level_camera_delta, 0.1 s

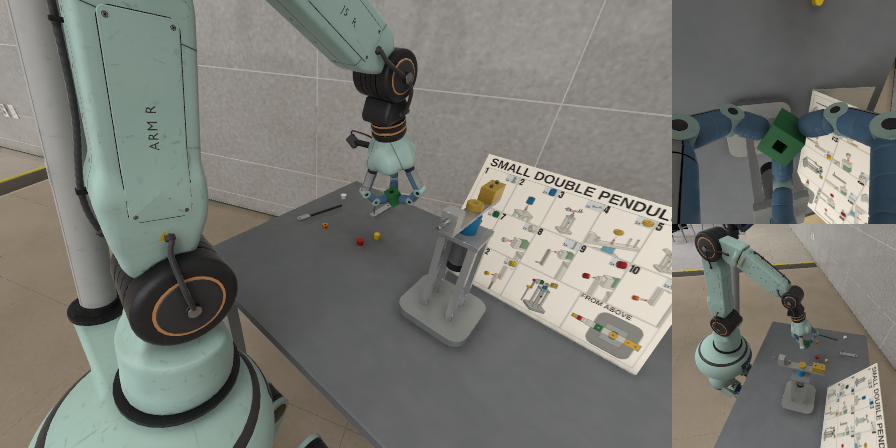R 133 310 565, 22 96 18, 92 -27 29, 27, tips 0 -21 131, 20 10 132, -19 9 132. Base. Camera 529, 2 56 83, 100 -4 0

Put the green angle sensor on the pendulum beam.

R503473487508535506485t500501500i488498494m511498494 B500500500
